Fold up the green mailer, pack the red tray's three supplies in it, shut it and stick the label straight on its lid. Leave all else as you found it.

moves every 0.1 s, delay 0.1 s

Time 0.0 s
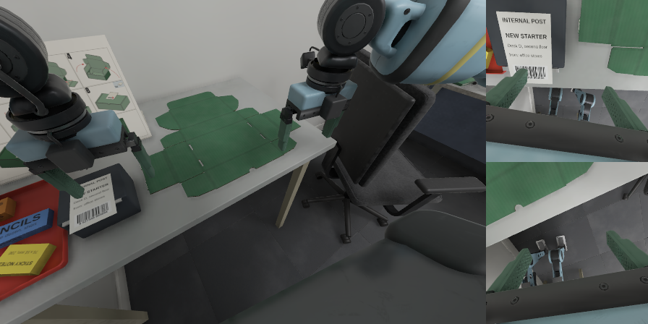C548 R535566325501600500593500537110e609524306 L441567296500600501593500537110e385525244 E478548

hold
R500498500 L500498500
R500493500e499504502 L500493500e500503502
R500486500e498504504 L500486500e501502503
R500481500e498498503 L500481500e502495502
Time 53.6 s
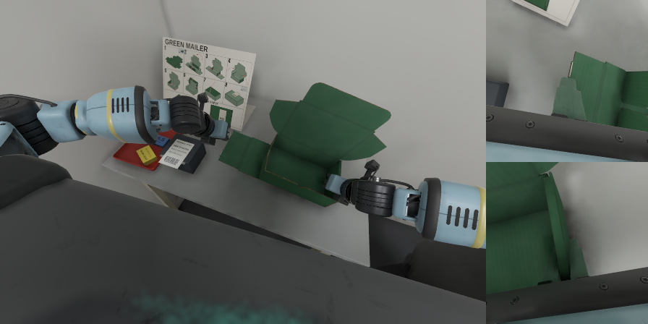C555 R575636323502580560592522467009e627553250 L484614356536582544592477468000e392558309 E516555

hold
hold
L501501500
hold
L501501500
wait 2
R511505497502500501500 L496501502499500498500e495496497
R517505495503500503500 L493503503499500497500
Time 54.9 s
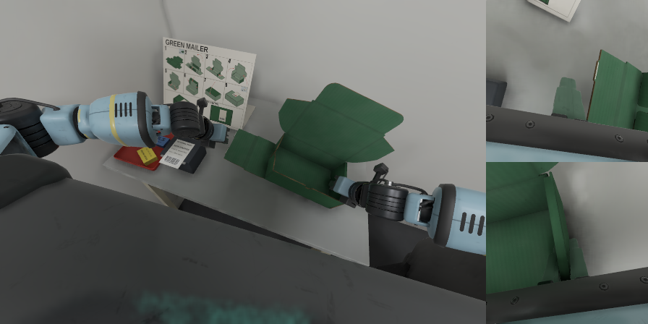C555 R579636321498580561591527468009e630553245 L486621356538582543591474468000e394562309 E516555

R503504500502500497500 L513508496
R503504500501500496500 L511491497500500500510
R503504500501500495500 L509483497500500500506
R502504501501499495500 L510484496500501499508e504492505
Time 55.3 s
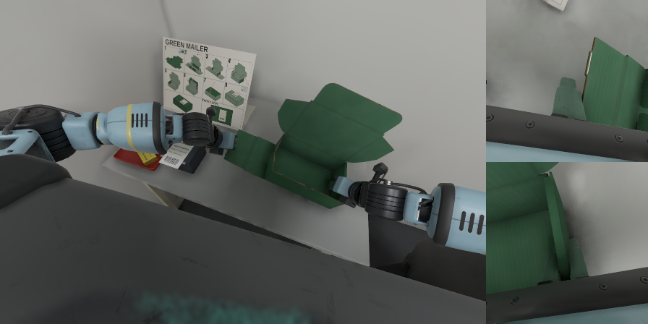C555 R579636321500580560591525467009e630553246 L490624355538582543591475468000e397563310 E516555

R500505501501499494500e495501509 L509490497500500500500
R500504501500500493500 L508496498500500500511
R500504501500500492500 L507499498
R500504501500499492500 L507500498500500500510
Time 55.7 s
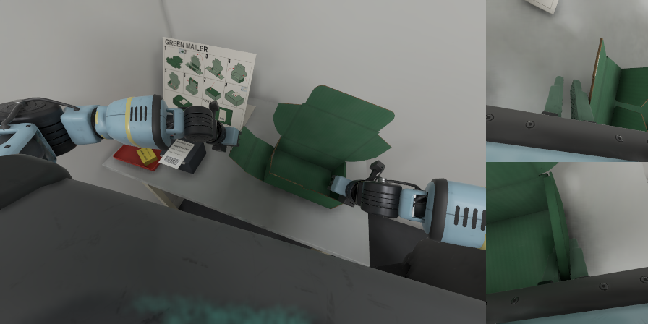C555 R579636321507582557593516467009e627551250 L494619353539582543591474468015e399561312 E516555

R500504501500499492500 L507502498
R500505501501499492500 L508505498500500500511
R500505501501499492500 L508507498
R501505501500500493500 L508506498500500500510
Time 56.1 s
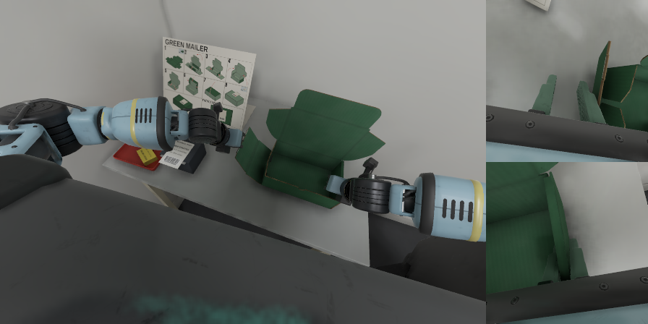C555 R579636321515583554594505467009e624551255 L497620352539582543591474468036e402563313 E516555

R501505501501500495500 L511500497499499498500
L515493495498499496504
L516489495498500495500
L518490494498500494504
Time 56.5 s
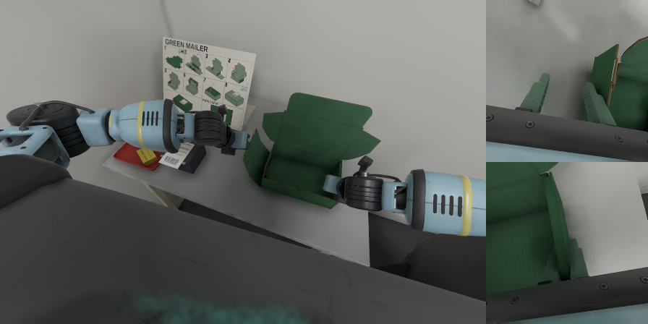C555 R578636321519583553594500467009e623551256 L501619351541581542590470469050e404564313 E516555

L524493492497500490500
L530498490495500487500e510509501
L533502489495500487500e513512501
L534505489496500489500e517516501
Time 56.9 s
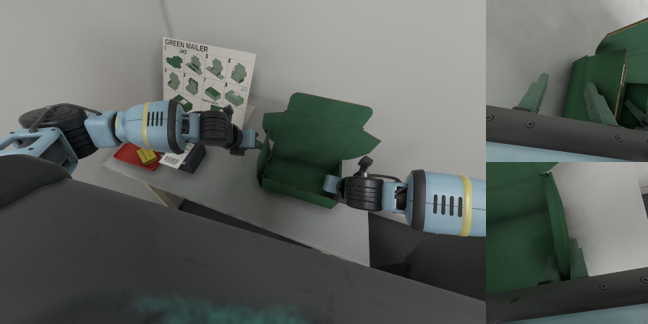C555 R578636321519583553594500467009e623551256 L511617347552576538585457470054e407566314 E516555

L533509489499500495500e524515503
L532511489501500502500
L523511491503501509500
L510513496505501515500
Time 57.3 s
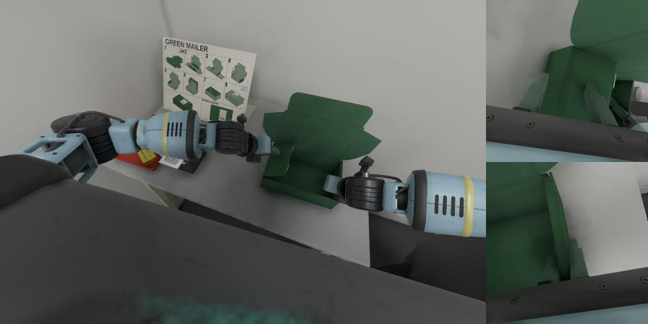C555 R579636321519583553594500466009e623550256 L525619342558573536582449472053e417572315 E516555

L503512499506501518500
L500513500506500519496
L499515501506500518500
L498516501506500518489e528495503
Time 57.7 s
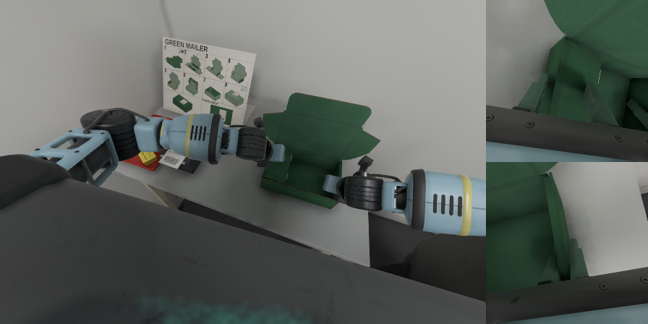C555 R578636321519583553594500466009e623550256 L528624341539582542591473468054e429571318 E516555

L496516502506500516500e526495502
L495516502505500513490
L492518503505500507491
L491519503505500502492
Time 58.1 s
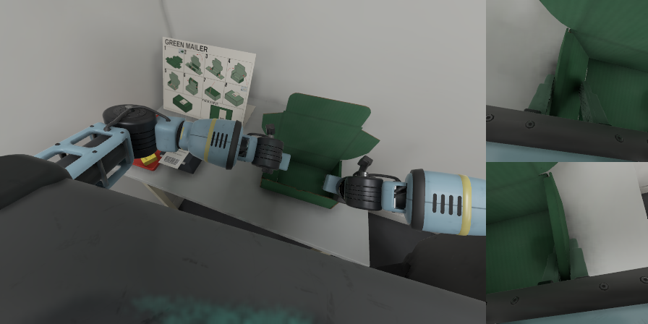C555 R578636321519583552594500467009e623550256 L526631342519584551594498467034e440570318 E516555

L493518502503500500500
L496513502
L494509503500499501500
L494503502500499502490
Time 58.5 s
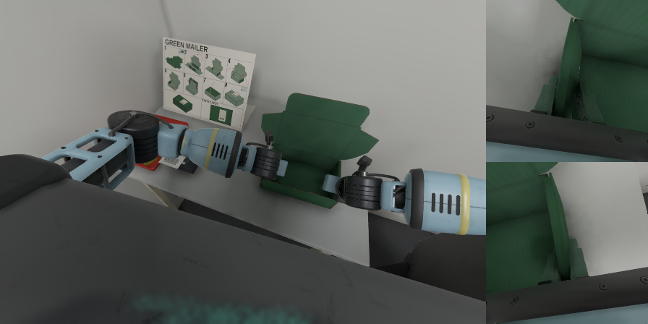C555 R578636322518583552594500467009e623551257 L525635342521581554594499466029e439573318 E516555

L494501502500499502490
L495501503500499502490
L497502503500500502490
L498502502500500502490
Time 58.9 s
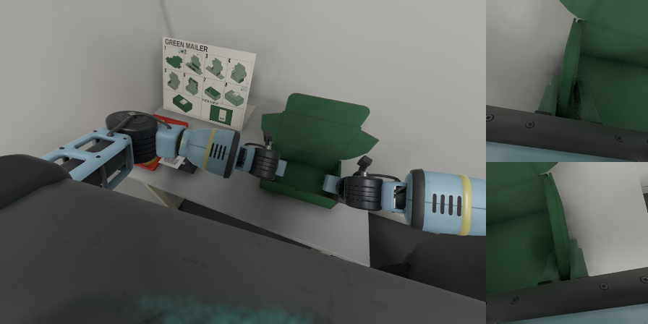C555 R578636321518583553594500467009e623551256 L524635342521581554594498467020e438573317 E516555

L498503502500500502490
L499503502500500502491
L499503501500500502492
L500502501500500501492
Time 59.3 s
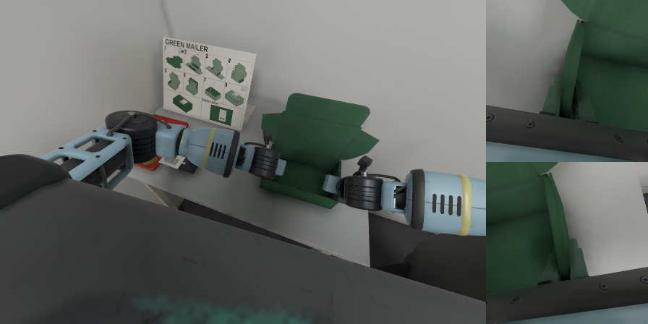C555 R578636321518583553594500467009e623551256 L524635342520582554594499467015e438573318 E516555

L500502501500500501493
L501502500500501501495
L502502500500501501495
L502502500500500500495
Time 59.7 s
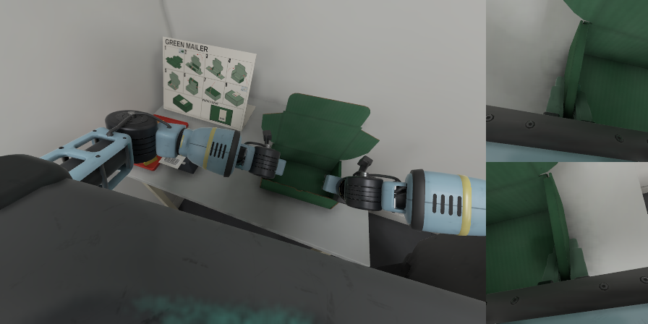C555 R578636321519583553594500467009e623551256 L523635343519582554594500467009e438572318 E516555

hold
L502504500500500499508
L502509500
L502512500
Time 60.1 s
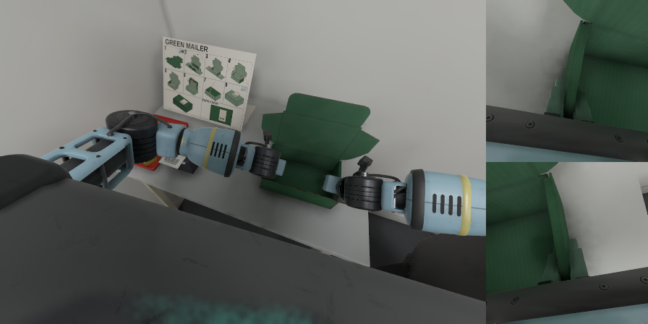C555 R578636321519583553594500467009e623551256 L523635343518582554595500467009e438572318 E516555

L502514499e503504498
L502515500
L502517500
L502519500
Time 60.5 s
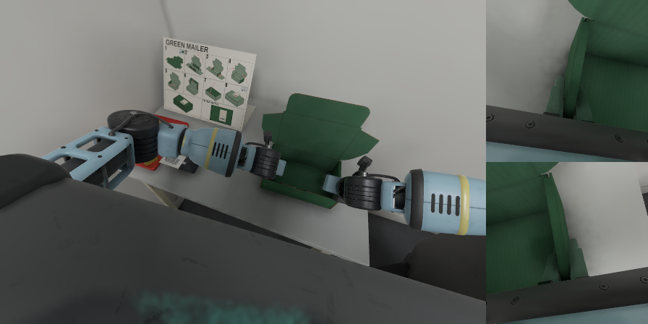C555 R579637322519583553594500466009e623551257 L524636343518582554595500467010e439572318 E516555

L502520500
L502521500
L502522501
hold
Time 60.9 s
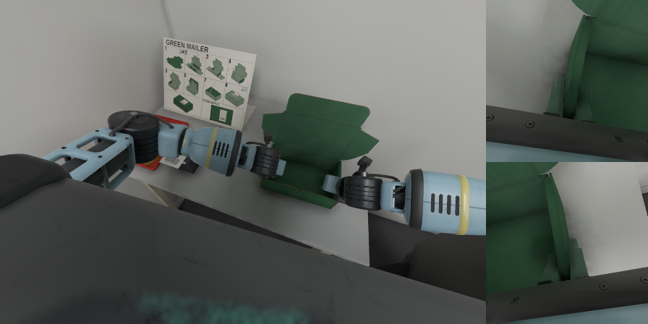C555 R579637322519583553594500466009e623551257 L524637343518583552595500467010e440573318 E516555

L502522501
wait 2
L502519501
L502513501
L502507501
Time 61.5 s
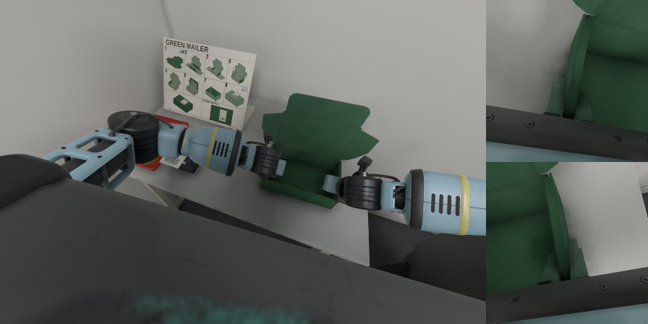C555 R578636322519583553594500466009e623551257 L524637343518584552595500467010e439573318 E516555

L502501501
L503499501
L503499501
hold
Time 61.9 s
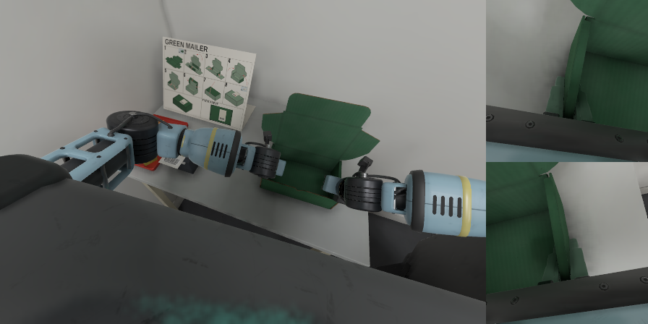C555 R578636321519582553594500466009e623551256 L523636342518583553595500467010e439573318 E516555

hold
R501505502 L503502501501500499490
R499505503 L501502502501501499500
R490503506502500500500 L494501506
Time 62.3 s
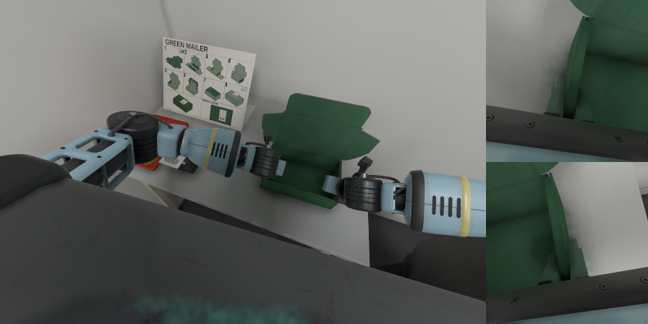C555 R578636321519582553594500466009e623551256 L523636343518583553594500467009e439573318 E516555

R481502510502501500500e486505516 L486499512502502499500e483494503
R476502511502502500500e482506520 L481499514501503499500
R476502510501502500535 L481500513500503499535
R485502506 L489499508
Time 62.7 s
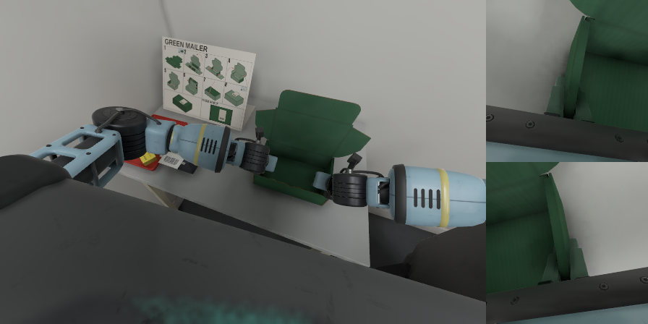C555 R570636325522582553593499464010e617552263 L516635347520582553593500464014e430570318 E516555

hold
hold
R501502500
hold
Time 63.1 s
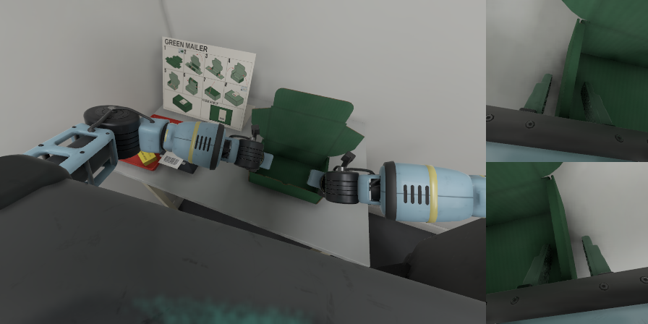C555 R568635325521582554593500464044e616552264 L515635348521582553593500464044e429570318 E516555

hold
hold
R501502500 L500500500
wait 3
R500491497499500501500 L497481495498500501500
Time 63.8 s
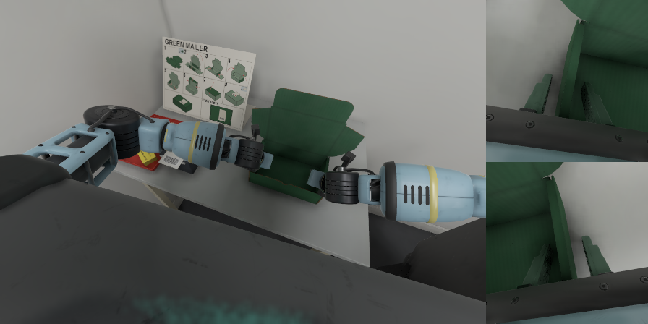C555 R568635326521582554593500464044e616552264 L515635348521582553593500464044e429570318 E516555

R500480495498500501500 L494460490495500502500e493476506
R499474494497500501500 L493451489493500503500e492469507
R498476493496500501500 L488456491493498503518e491473505
R499476494496500501500 L476468499493492501500e482481502
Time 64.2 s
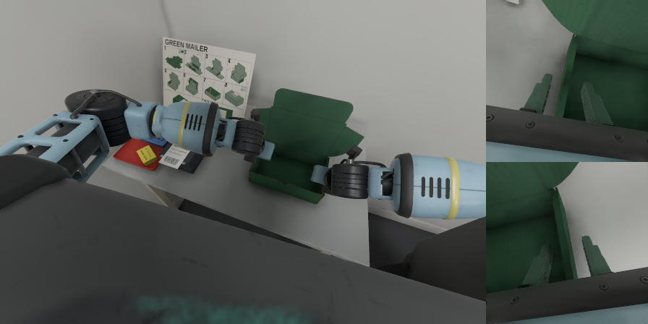C555 R568627323520584551593500464044e618548263 L512619345518586547593500464044e426562320 E516555

R499475494497500501500 L462480508494485500500e473488498
R500476494497500501500 L449491515495479499500e465494493
R501476494497498501516 L441497519495475498500e461496489
R505479494497495501500 L437502520495473498500e461498487
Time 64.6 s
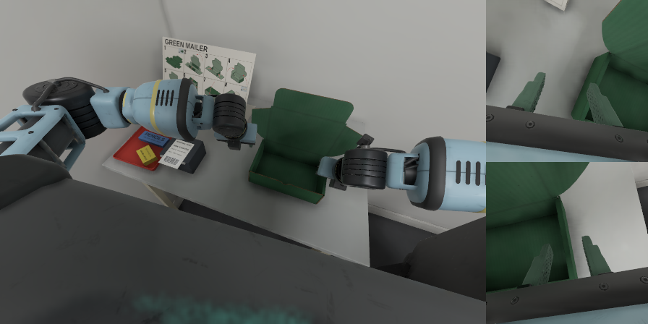C555 R568616321518586547593500465045e620540261 L494611348508590543599497488062e415556319 E516555

R509481495497493501500 L438502520495473499500e463498486
R513482495498491501500 L438501521495473499500e466497485
R515482495499488500500 L438500521495473498500e469495485
R517484495499486500500 L438501519495474498500e472496485
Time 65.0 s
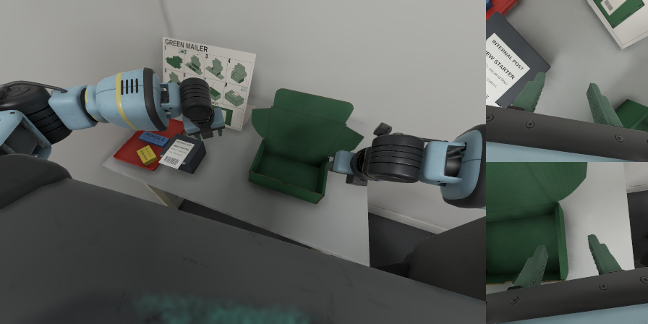C555 R572608318511588546597500476060e625534254 L467611357495593536595494529062e399554313 E516555

R518484495499486500500 L439500519495474498500e475496485
R519484495499486500500 L439500520495473498500e480496487
R519485495498486499500 L439501520495473499500e483497488
R519485495498486499500 L438503519495473499500e487498490
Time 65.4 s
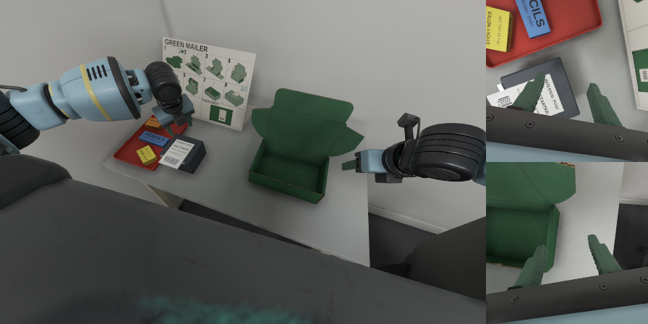C555 R580600316501589545600500498060e632530241 L440611366486596525576495565062e387552306 E516555

R519484495499486500500 L438505519495473498500e491498493
R519485494499486500500 L441513518495474498500
R517486495499487500500 L450517516496478499500
R511491498499491500500 L470512510498487500500
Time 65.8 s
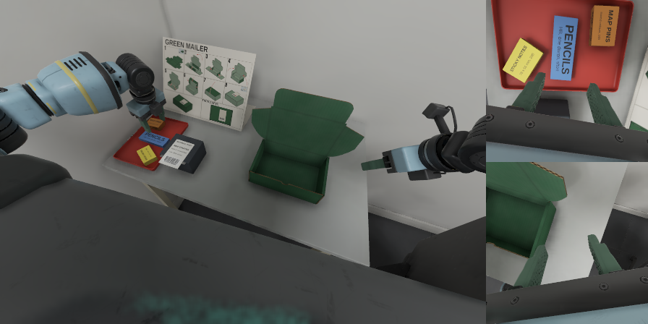C555 R589593313491590543598500521060e637529228 L412616375481598509541500591062e384553303 E516555

R504497499
hold
hold
hold
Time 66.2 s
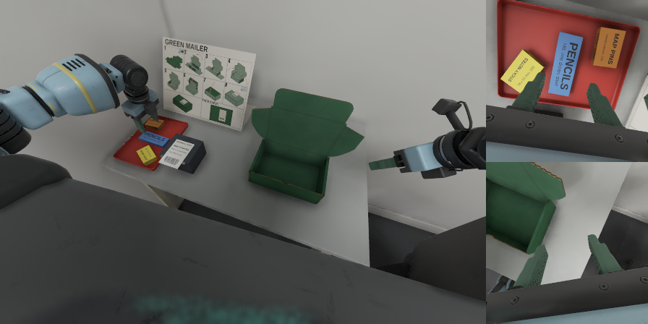C555 R589592313489590542597500524060e637529226 L409617376481598508538500593062e384553304 E516555

L500500500
R500501500
L500499500
R500501500500500499500
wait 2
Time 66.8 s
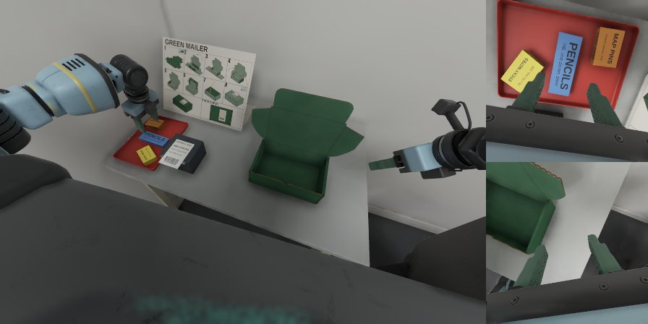C555 R590592313490590542597499524060e637529227 L409617376481598508538500592062e384553304 E516555

hold
L493518501
L487535502500499500500
L486540502
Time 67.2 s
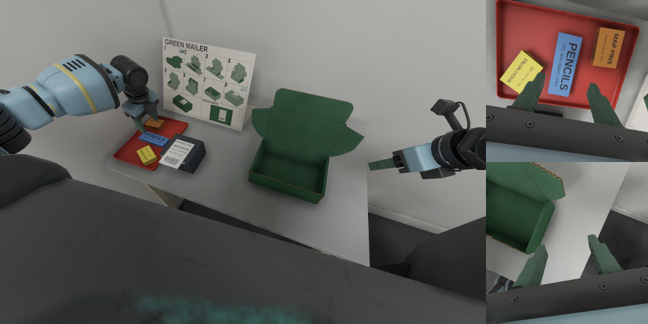C555 R589592313490590542597499524060e637529227 L407622376481598508538500593062e384556303 E516555

L489533502
L492526501
L495520501e504505502
L497512501
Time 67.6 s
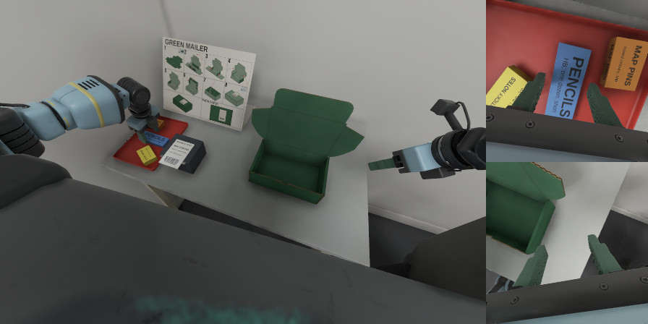C555 R589592313490590542597499524060e637528227 L403634377481598508537500593062e386560303 E516555

hold
hold
L500500500500500500496
hold
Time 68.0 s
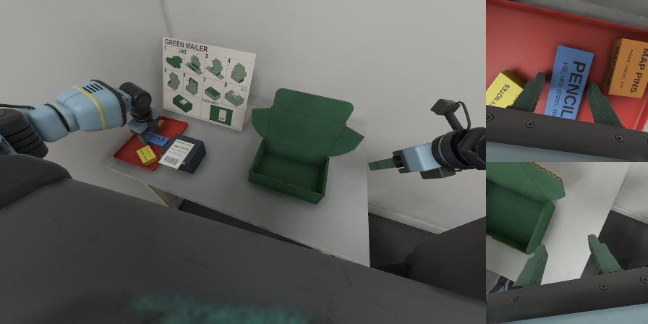C555 R589592313490590542597499524060e637528227 L402637377481598508537500593062e386561304 E516555

L500500500500500500496
hold
L500500500500499500496
hold
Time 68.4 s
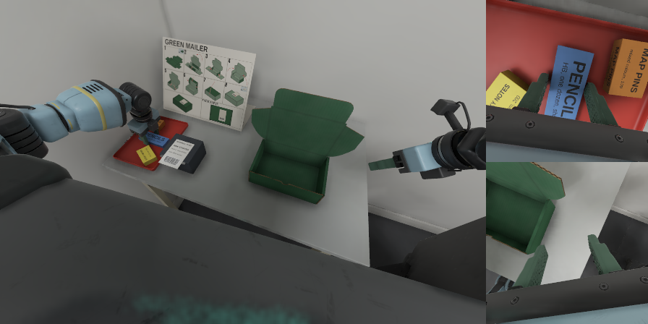C555 R589592313490590542597499524060e637528227 L402637377481598508537500593054e386561304 E516555

L501500500500500500496
hold
L500500500500500500496
hold
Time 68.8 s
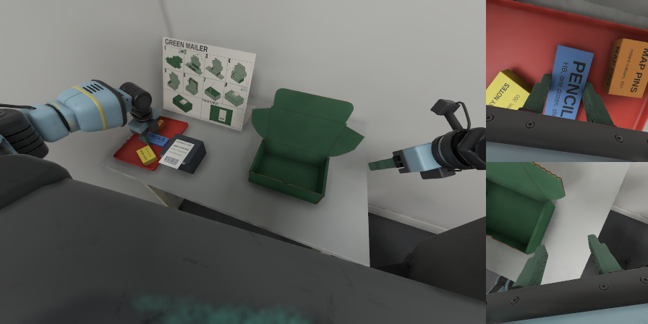C555 R589592313490590542597499524060e637528227 L403637377481598508537500593046e387561304 E516555

hold
hold
L500496500
L500489500
L500472500
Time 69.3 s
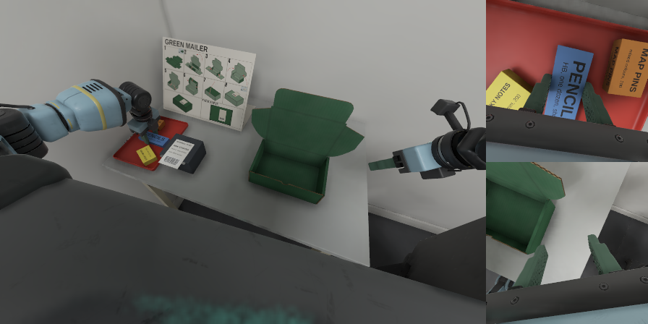C555 R589592313490590542597499524060e637528227 L402636377481598508537500593045e386560304 E516555

L501458500500501500500
L508455498500503500500
L517463495500505500500
L532476492500509500500e500490502
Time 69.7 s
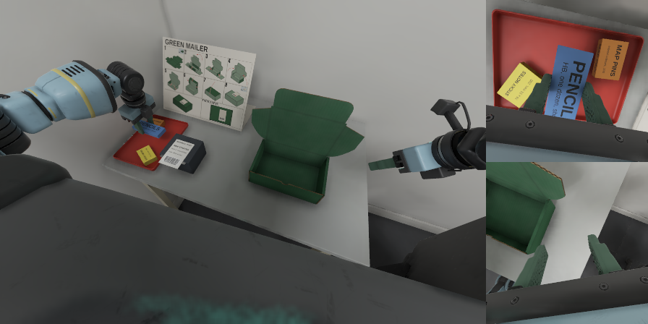C555 R589592313490590542597499524060e637528227 L405620376481598509540500592045e383555303 E516555

L546487488500513500500e505494505
L556494485499516500500e510500508
L560498483499518500500e514502511
L563500483500519500500e519503514
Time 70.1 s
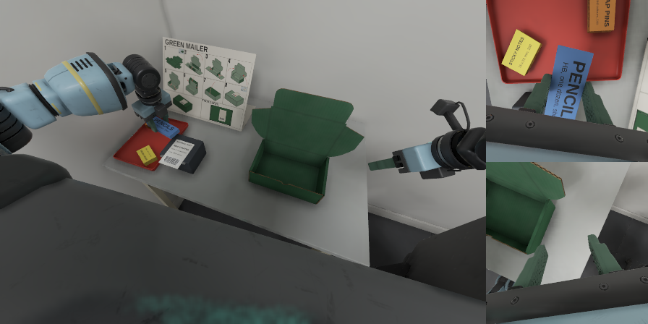C555 R589592313490590542597499524060e637529227 L429614369483598513561500580045e386553306 E516555

L563499483500518500500e522503515
L562500483500518499500e526504516
L562500483499519499500e529505516
L563499483499519500500e533504516
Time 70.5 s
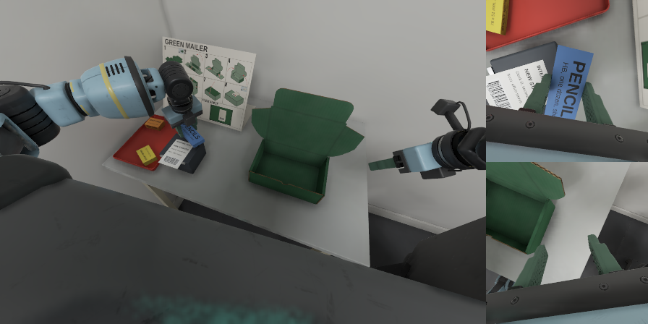C555 R589592313490590542597499524060e637528227 L456614362488598517580500559045e397554312 E516555

L563500482500518500500e536504516
L562500482500518499500e538503515
L562500482500518499500e541503513
L563499483500518500500e545503511
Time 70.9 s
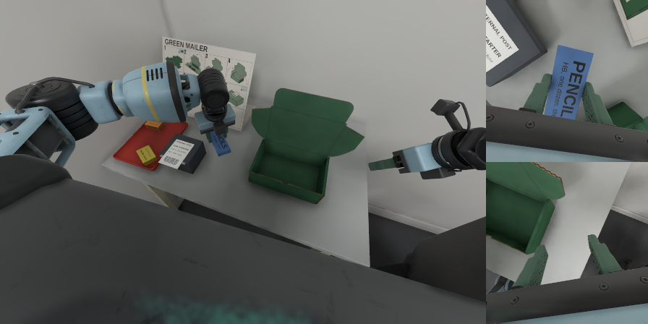C555 R589592313490590542597499524060e637528227 L480614355492598519592500538045e409555317 E516555

L563499483500519500500e548502509
L562500482500519500500e548502506
L562499482500518499500e549501503
R500500500 L562499482500518499500e551501500
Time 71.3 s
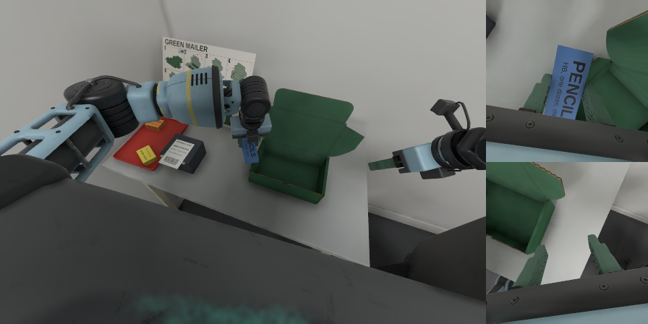C555 R589592313490590542597499524060e637529227 L507614348497598521599501511045e430557322 E516555

L563499482500519499500e553500496
L563499482500519500500e554499492
L562499482500518500500e554499488
L562500481500518499500e554499484
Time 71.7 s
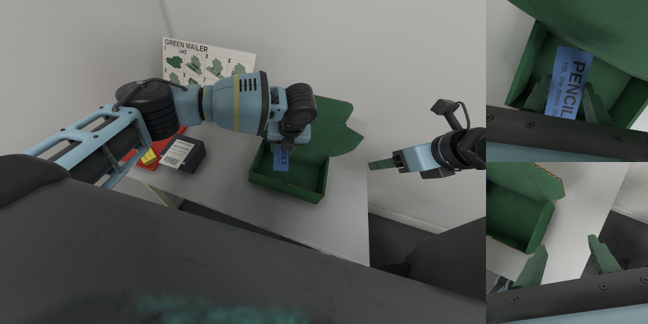C555 R590592313490590542597499524060e637528227 L535614340503598520599501483045e453557320 E516555

L558499483500517499500e551498481
L536499489500511499500
hold
hold
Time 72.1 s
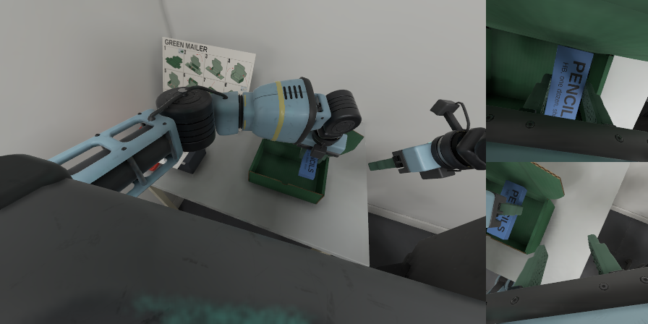C555 R589592313490590542597499524060e637529227 L554613334507598519593500464045e473556313 E516555

L499500502
hold
hold
L499520499
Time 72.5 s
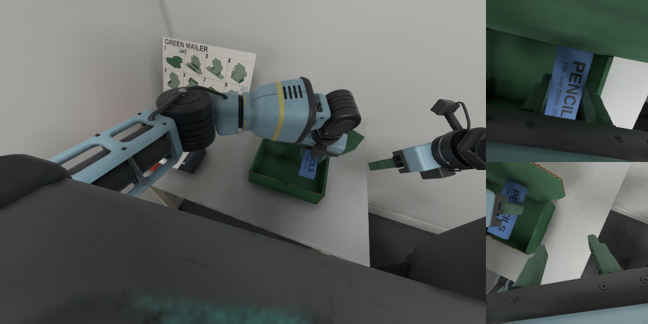C555 R589592313490590542597499524060e637529227 L554613334508598519593500464045e473556313 E516555

L498540498
L498547497
L499541498
L499532499e504513494
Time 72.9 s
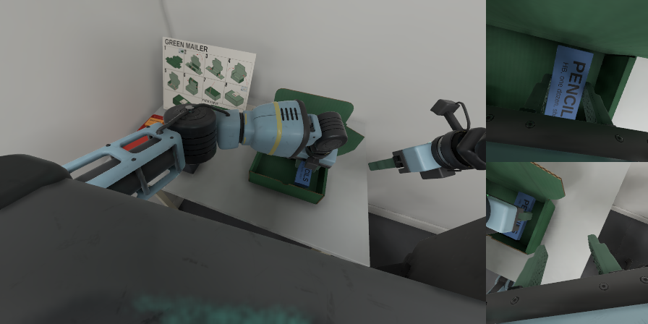C555 R589592313490590542597499524060e637529227 L554629333508598519593500464045e474564311 E516555

L500522499501500500512
L500510500
L500504499
hold
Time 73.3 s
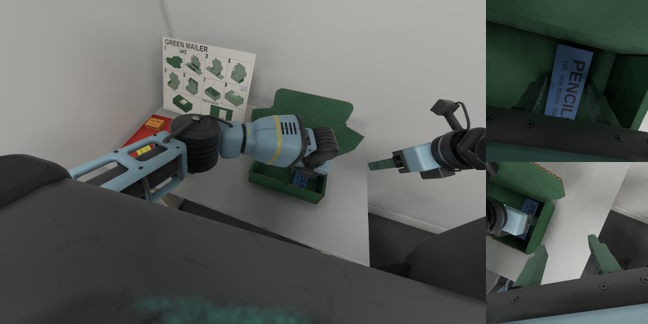C555 R590592313490590542597499524060e637529227 L554637333508598520593500464057e475568309 E516555

hold
hold
L500479500
L500458501
L499449501
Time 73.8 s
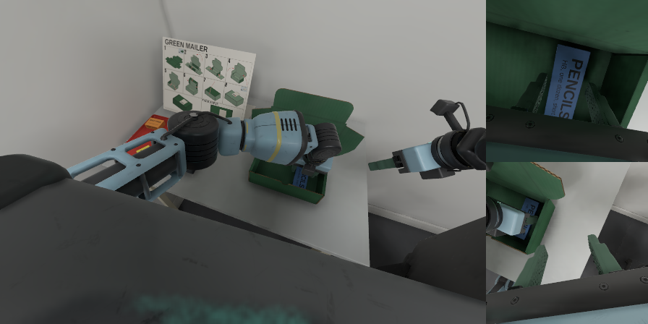C555 R589592313490590542597499524060e637528227 L554628333508598520593500464057e474564311 E516555

L496453500499500501535e493475510
L485462502500501500500e482479514
L471475504501503500500e467487517
L454488506501504499500e450494518
